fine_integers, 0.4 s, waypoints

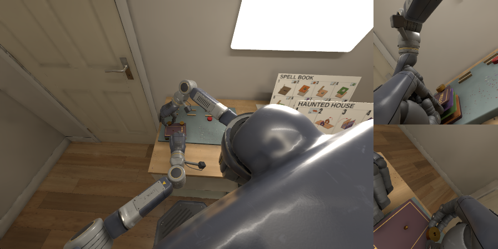R 494 -276 68, 0 0 -100, 44 90 -1, 17, tips 14 31 124, 24 64 125, 6 63 125, -10 40 61, -21 40 55. L 381 -271 52, 52 -44 -73, -56 47 -68, 0, tips 21 -44 80, 18 -47 124, 6 -43 74, -10 -40 66, -22 -39 60. Base. Head -41 52. Camera 90 -52 628, 46 -41 -79, -66 -75 0
49363,-27584,6815,-7139,-30558,70,1724,1414,3103,12381,2375,6364,12477,555,6291,12525,-967,4042,6092,-2093,3998,5546,38149,-27133,5228,-11281,24140,-9493,0,2074,-4385,8029,1775,-4661,12416,620,-4341,7446,-1014,-4006,6622,-2239,-3915,5993,0,0,0,-7202,9021

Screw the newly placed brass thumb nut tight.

49268,-27316,6806,-18658,-25245,35,0,1713,4593,11964,2270,5664,12289,556,5368,12239,-963,4147,5721,-2115,4038,5285,38164,-27107,5186,-11285,24140,-9488,20,2074,-4397,8023,1731,-4805,12426,649,-4312,7443,-1016,-4006,6616,-2223,-3904,6054,8,6,-2,-7190,9020
